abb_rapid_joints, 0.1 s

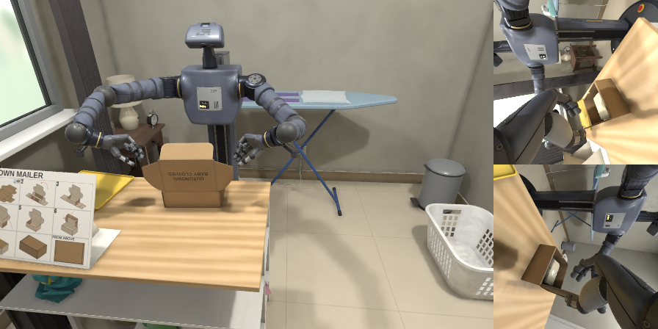R joints 97 37 -112 53 -16 97 10, 587 -192 209, 23 75 -62, -96 29 0, 32, tips 15 23 125, 23 70 125, 6 70 125, -10 40 66, -22 39 59. L joints 62 39 -37 66 119 -108 -142, 566 211 209, 31 -73 -61, 92 39 0, 31, tips 15 -24 125, 23 -70 126, 6 -70 125, -10 -40 66, -22 -39 59. Torso joints 621. Base. Camera 1597 385 745, -87 -13 -47, -12 99 -3
T_ROB_R: MoveAbsJ [97.3,37.3,-111.7,52.6,-16.2,97.1,9.7], vmax, fine, tool0;
T_ROB_R: g_MoveTo 31.8;
T_ROB_R: Set_thumb [15.2,23.4,124.7];
T_ROB_R: Set_index [23.3,70.4,125.5];
T_ROB_R: Set_middle [6.2,70.0,125.0];
T_ROB_R: Set_ring [-9.6,40.5,66.2];
T_ROB_R: Set_little [-21.5,38.9,59.3];
T_ROB_L: MoveAbsJ [61.9,39.0,-37.5,65.8,119.0,-107.6,-142.5], vmax, fine, tool0;
T_ROB_L: g_MoveTo 31.2;
T_ROB_L: Set_thumb [14.8,-23.7,124.7];
T_ROB_L: Set_index [23.3,-69.7,125.8];
T_ROB_L: Set_middle [6.3,-70.1,125.2];
T_ROB_L: Set_ring [-10.0,-40.3,66.0];
T_ROB_L: Set_little [-21.7,-39.0,59.2];
Set_torso [621.3];
Set_base [0.0,0.0,0.0];

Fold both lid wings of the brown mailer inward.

T_ROB_R: MoveAbsJ [96.5,35.6,-111.5,50.7,-16.2,97.6,9.2], vmax, fine, tool0;
T_ROB_R: g_MoveTo 31.9;
T_ROB_R: Set_thumb [15.3,23.5,124.7];
T_ROB_R: Set_index [23.4,70.6,125.0];
T_ROB_R: Set_middle [6.1,70.2,124.8];
T_ROB_R: Set_ring [-9.7,40.3,65.9];
T_ROB_R: Set_little [-21.4,38.9,59.4];
T_ROB_L: MoveAbsJ [61.3,38.1,-37.7,65.7,117.9,-106.2,-143.2], vmax, fine, tool0;
T_ROB_L: g_MoveTo 31.6;
T_ROB_L: Set_thumb [14.7,-23.8,124.7];
T_ROB_L: Set_index [23.4,-69.9,125.8];
T_ROB_L: Set_middle [6.5,-70.4,125.8];
T_ROB_L: Set_ring [-10.0,-40.4,65.3];
T_ROB_L: Set_little [-21.5,-39.1,59.2];
